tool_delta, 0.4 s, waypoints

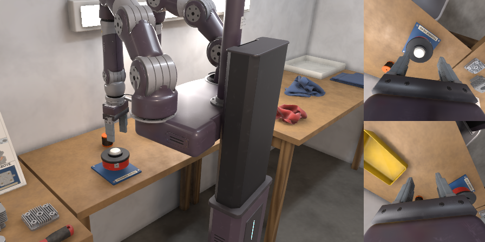R -100 621 1316, 0 100 0, 24 0 -97, 55. L -216 581 1109, 0 100 0, -39 0 -92, 72. Base. Camera 1558, 2 43 90, 100 -4 0

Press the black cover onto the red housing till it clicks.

R500499499500500501500 L507506488500501499500 B500500500
